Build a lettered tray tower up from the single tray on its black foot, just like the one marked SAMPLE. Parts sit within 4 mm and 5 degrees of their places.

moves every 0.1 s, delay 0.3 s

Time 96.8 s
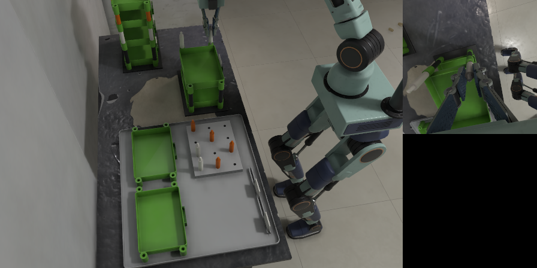C553 R505729550500600500599500516015e576622513

R500505500
R500504499
hold
R500501500
hold
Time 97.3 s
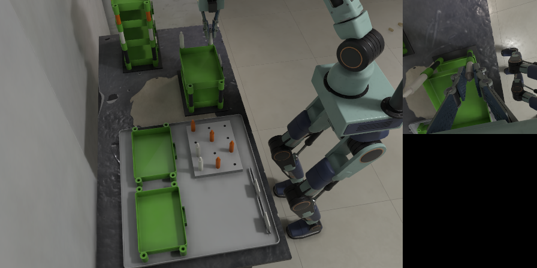C553 R505732550500600500599500516015e575622514

hold
hold
R500501500500500500522
hold
hold
hold
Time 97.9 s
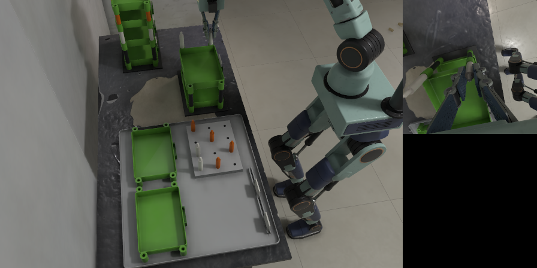C553 R505732550500600500599500516016e575622514

hold
R500492499
R500481499
R499470494
R499464486
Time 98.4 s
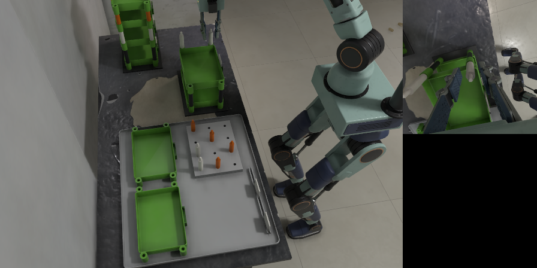C553 R505731550500600500599500516038e575622513

R497470474
R496483463
R495499455
R495510451
R495515448
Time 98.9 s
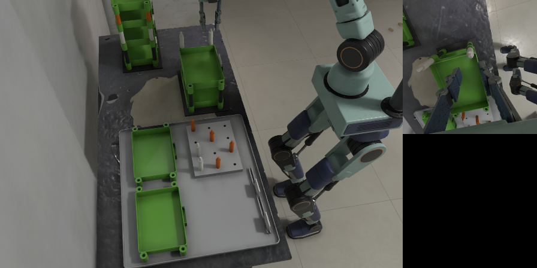C553 R504717540499600500599500516038e579615505

R494516448
R494516447
R494516447
R494516447
R495516448
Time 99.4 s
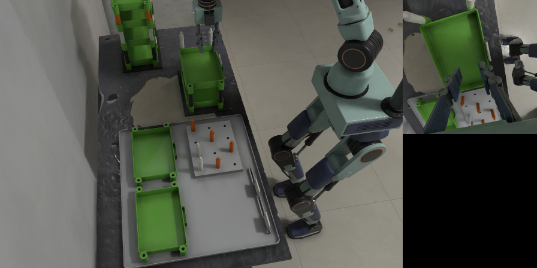C553 R501724512500600500599500516038e577612496

R494516447
R494516448
R495516448
R495516448
R494515447500500501500
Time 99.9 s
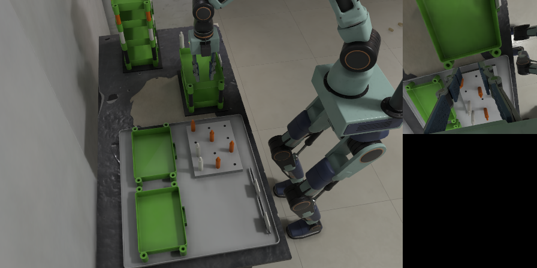C553 R498732483500600500599500516038e571613486

R494516448
R494516447
R494516447
R494516449
R495517452
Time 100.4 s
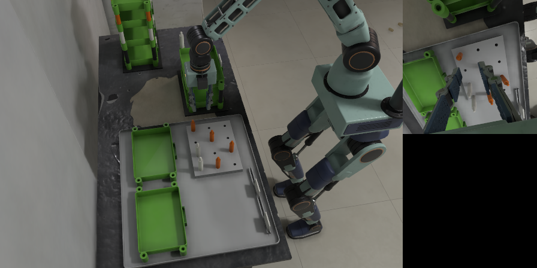C553 R495741454500600501599500516038e562618475

R496517463
R497517478
R499512491
hold
hold
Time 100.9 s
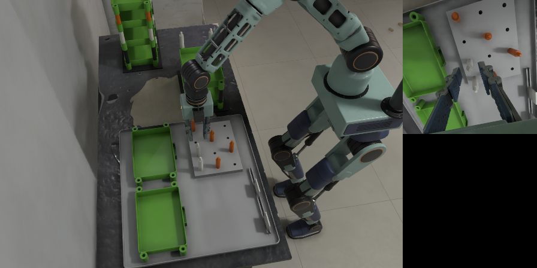C553 R493751432500600501599500515038e554626464

R500500500
hold
R500506499
R500514499
R500521500
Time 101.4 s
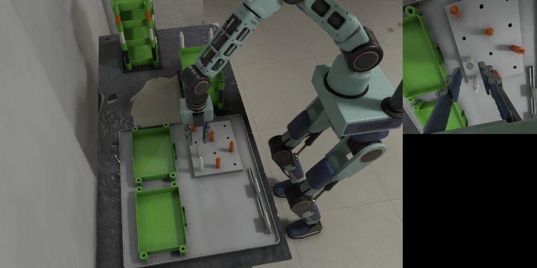C553 R493752432500600500599500515038e554626463

R499525500
R500522500
R500516500
R500508500
hold
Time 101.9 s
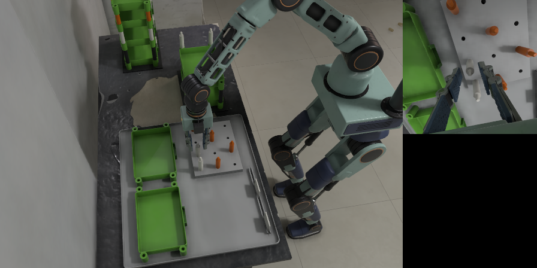C553 R493762431500600500599500515038e549632462

R500500500
R500500500500500500462
hold
hold
hold
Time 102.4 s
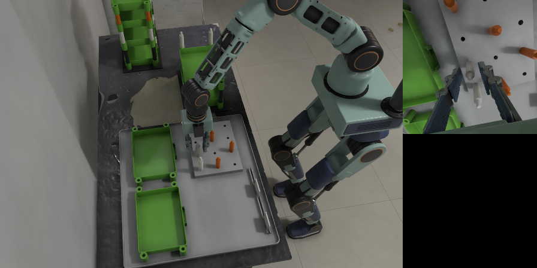C553 R493764431500600500599500515035e549633462

hold
hold
R500498500
R500489500
R500479501
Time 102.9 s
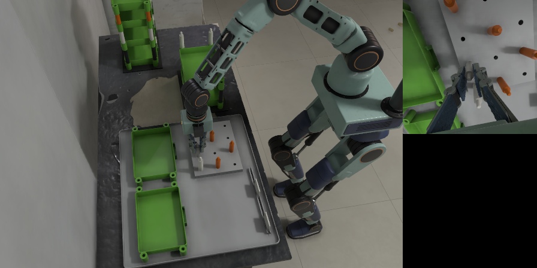C553 R493764431500600500599500515015e548633462

R500472504
R499471509
R497470519
R496470529
R495471536
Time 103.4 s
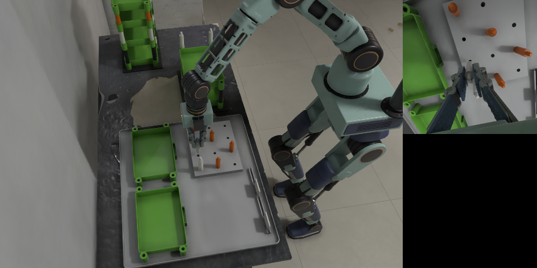C553 R493753433500600500599500516015e553627464

R494472541
R494474543
R494475544
R494477544
R494478545
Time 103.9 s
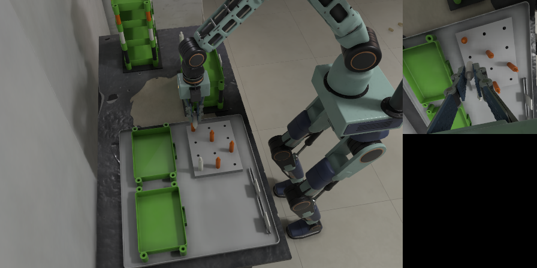C553 R490738453500600500599500516015e561620475

R494478545
R493480545
R494485542
R495492535
R497501524
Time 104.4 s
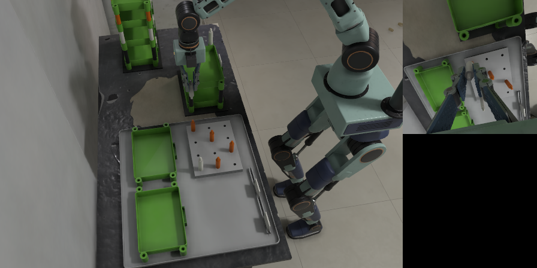C553 R486726477500600500599501516015e565617485

R498507513
R499506505
hold
R500500500
hold
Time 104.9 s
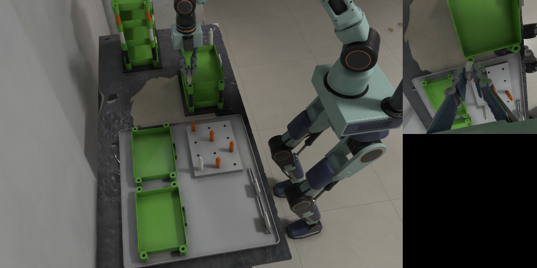C553 R485726489500600500599500516015e565618489

R500501500
R501502500
R502504500
R502505500
R501505500
R500506500
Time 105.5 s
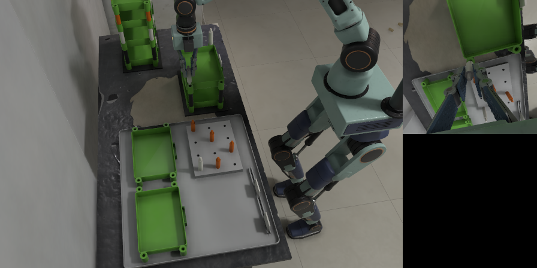C553 R485726489500600500599500516015e565618489

R500506500
R500505500
R500505500
R500505499
R500506499
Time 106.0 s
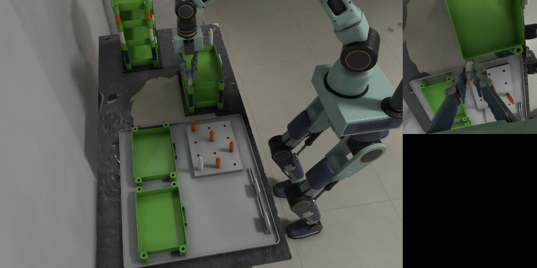C553 R485729489500600500599500516015e564619489

R500505500
R500505500
R500503500
hold
hold
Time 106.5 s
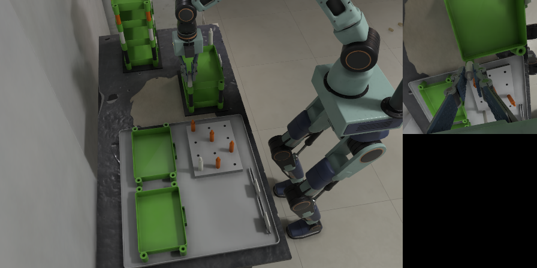C553 R485732489499600500599501516015e563620489

R499500500
hold
hold
hold
R500501500500500500522
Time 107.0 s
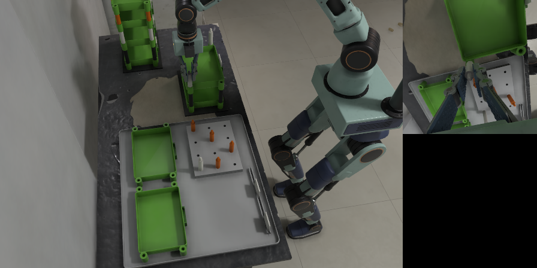C553 R485732489500600500599500516015e563620489

hold
hold
hold
R500499500
R501492499
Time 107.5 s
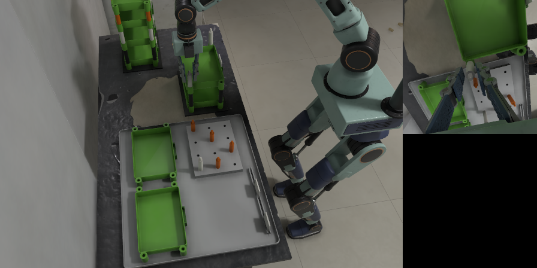C553 R485732489500600500599500516038e563620489

R501482499
R502473495
R502469489
R502476480
R503487473
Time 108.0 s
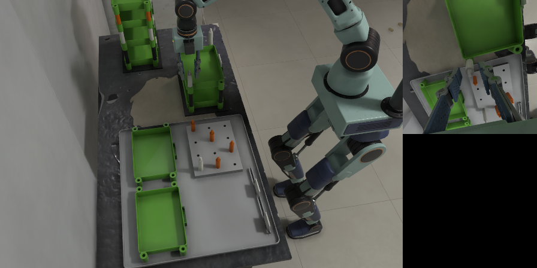C553 R485725488499600500599501516038e566618488

R504502466
R506513459
R506521455
R507523452
R507523452
